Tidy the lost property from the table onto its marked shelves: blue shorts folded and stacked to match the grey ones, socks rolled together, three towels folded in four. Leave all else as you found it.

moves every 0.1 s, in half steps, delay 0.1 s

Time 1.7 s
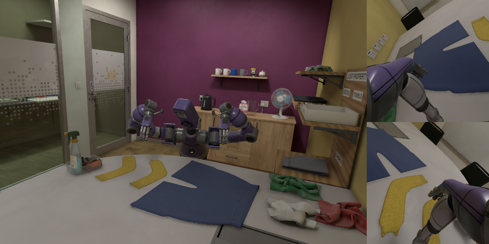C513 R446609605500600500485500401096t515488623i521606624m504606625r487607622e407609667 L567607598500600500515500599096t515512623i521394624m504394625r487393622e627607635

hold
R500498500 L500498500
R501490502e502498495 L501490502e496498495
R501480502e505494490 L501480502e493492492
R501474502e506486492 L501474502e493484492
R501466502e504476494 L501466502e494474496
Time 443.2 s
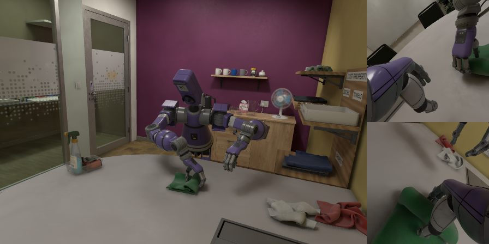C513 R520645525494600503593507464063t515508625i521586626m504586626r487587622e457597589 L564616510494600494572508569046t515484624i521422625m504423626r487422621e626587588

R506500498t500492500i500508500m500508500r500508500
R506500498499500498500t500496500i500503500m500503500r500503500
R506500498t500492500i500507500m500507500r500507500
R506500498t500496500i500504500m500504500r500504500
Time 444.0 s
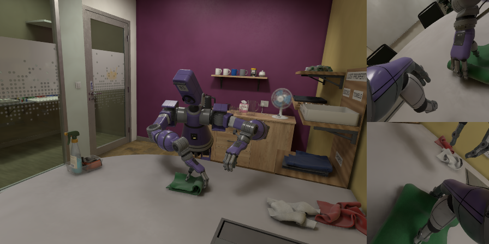C513 R523645524495600502593506464092t515493625i521601626m503600626r487600622e459597588 L564616510494600494572508569046t515484624i521422625m504423626r487422621e626587588

R506500498t500495499i500505499m501506500r500506499
R506500498499500498500
hold
hold
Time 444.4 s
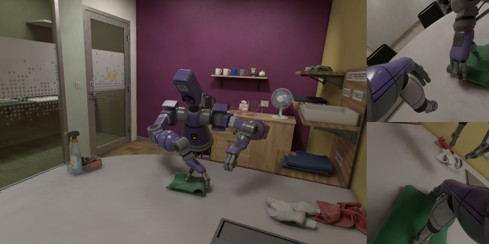C513 R524645523495600502593505464096t515489623i521605625m504606626r487607621e460597588 L564616510494600494572508569046t515484624i521422625m504423626r487422621e626587588

hold
Rt500502501i500499500m500498500r500497500
R502500499496498495500t500501501i500501500r500498500
R504498501490496491500t500503501i500499500m500497500r500497500
R506496500489496487500t500503501m499500500r500494500
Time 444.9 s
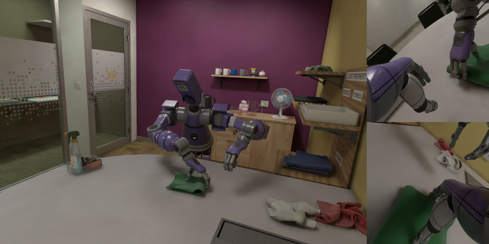C513 R525645523498600500593502464096t515490624i521601626m504605626r487605621e460598588 L564616510494600494572508569046t515484624i521422625m504423626r487422621e626587588

R506496500489496487500t500503501m500498500r500496500
R505498502490496489500t500504501i500504499m499500500r500496500
R505498502489496487500t500511502i500501500m500497500
R507496502489496487500t500502500i500501499m500496500
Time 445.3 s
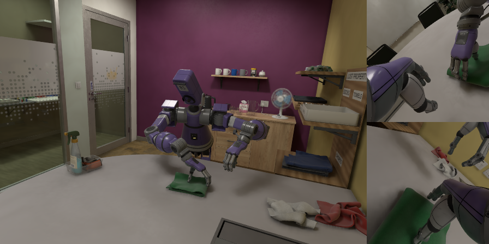C513 R526645523507599492594491468092t515494625i521600626m504603626r487600621e456601590 L564616510494600494572508569046t515484624i521422625m504423626r487422621e626587588

R504498501492496488500t500502499r500498500
R506498500490498491500i500500499m500496500
R506500500492500494500t500502500i500500499m500496500r500496500
R506502500492500496500t500502500i500498498m500495500
